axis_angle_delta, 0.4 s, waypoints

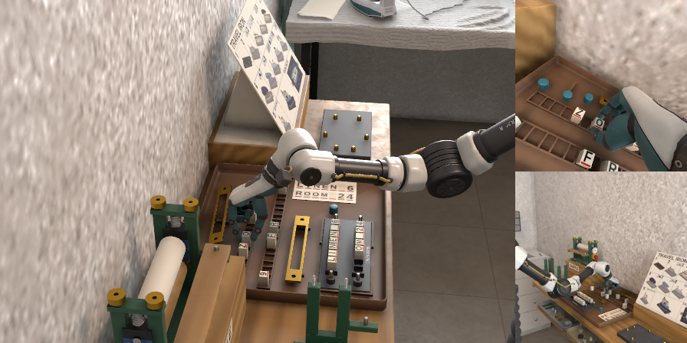R 605 -467 896, 11 18 -98, 85 -52 0, 5, tips 15 31 124, 16 59 125, 7 43 71, -10 40 62, -21 39 56. Base. Camera 1086 721 1874, -33 -77 -54, -92 40 -1

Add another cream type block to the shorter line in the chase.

position: -0.7 0.6 3.5; rotation: -0.79 0.49 -0.37 0.5; gripper: 0.0; thumb: 0.1 1.2 -0.4; index: 0.2 -1.2 -0.4; middle: 0.0 0.0 -0.4; ring: 0.0 0.0 -0.4; little: 0.0 0.1 -0.3
base: 0.0 -0.1 0.0
